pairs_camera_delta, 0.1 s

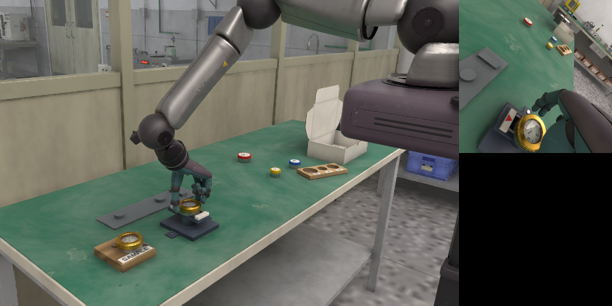R -101 123 1013, -3 95 31, 63 -22 74, 69, tips 15 5 124, 24 89 126, 6 89 125, -10 41 66, -21 40 59. Base. Camera 1303, 4 -95 -31

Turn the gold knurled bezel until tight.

position x=+0 y=+0 z=+1 grip=-2 thumb thumb_x=+0 thumb_y=+3 thumb_z=+0 index index_x=+0 index_y=-2 index_z=+0 middle middle_x=+0 middle_y=-3 middle_z=+0 ring ring_x=+0 ring_y=+0 ring_z=-1 little little_x=+0 little_y=+0 little_z=+0 | base forward=+0 left=+0 turn_left=+0.0
